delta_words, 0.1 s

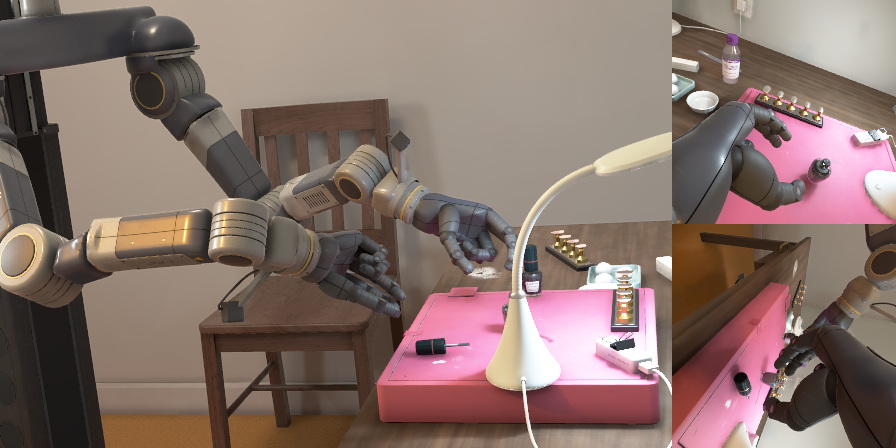R 30 404 1375, 81 58 -9, 11 0 99, 34, tips 15 22 124, 24 71 126, 7 71 125, -10 41 65, -21 40 59. L 171 394 1502, 23 62 -75, -96 0 -30, 48, tips 15 -15 124, 24 -78 125, 6 -79 125, -10 -40 66, -22 -39 59. Camera 1226, -2 21 98, 99 10 0

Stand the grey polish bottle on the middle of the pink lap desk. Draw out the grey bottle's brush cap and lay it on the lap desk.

R left 29 up 14 near 9 tipaway 0 open 1t500500500i500500500r500499501l500499501 L left 5 up 14 away 17 tipaway 0 close 1t500501500i499500500m501500500r500500500l501500499
